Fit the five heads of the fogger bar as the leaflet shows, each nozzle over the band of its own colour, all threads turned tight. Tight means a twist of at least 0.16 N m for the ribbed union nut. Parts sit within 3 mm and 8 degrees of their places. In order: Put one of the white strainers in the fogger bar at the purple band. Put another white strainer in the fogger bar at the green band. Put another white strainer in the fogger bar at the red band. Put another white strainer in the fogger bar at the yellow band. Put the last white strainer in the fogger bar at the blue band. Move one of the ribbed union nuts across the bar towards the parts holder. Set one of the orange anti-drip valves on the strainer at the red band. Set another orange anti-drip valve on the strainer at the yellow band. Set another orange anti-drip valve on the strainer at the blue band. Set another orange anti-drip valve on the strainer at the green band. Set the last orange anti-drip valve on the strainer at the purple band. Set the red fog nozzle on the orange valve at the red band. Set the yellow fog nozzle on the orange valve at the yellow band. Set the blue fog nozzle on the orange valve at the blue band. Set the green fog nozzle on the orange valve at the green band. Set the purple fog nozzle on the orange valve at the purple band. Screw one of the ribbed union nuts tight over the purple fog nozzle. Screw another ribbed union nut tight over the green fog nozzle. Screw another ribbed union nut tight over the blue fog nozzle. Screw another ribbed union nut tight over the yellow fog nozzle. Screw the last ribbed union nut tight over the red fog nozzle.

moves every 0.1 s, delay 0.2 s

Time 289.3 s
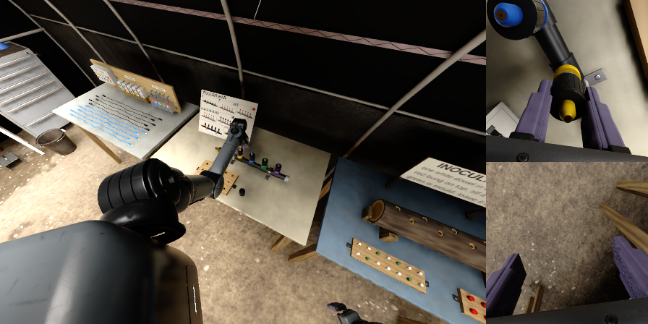C555 R586699218500600500471500596094e506651176 L494698413500600500403500477033e467640327 E573555

L500500500500554500500
L500500500500554500500
L499500500500554500500e497495509
L499499500500554500500
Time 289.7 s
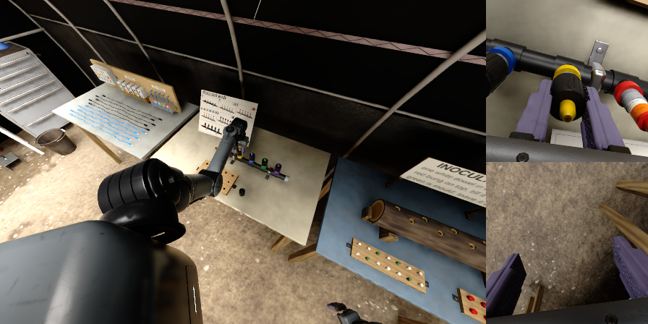C555 R586699218500600500471500596094e506650176 L494698413500600500418500557033e466640328 E573555

L499499500500553500500
L499499500500553500500
L499499500500554500500
L499499500500554500500
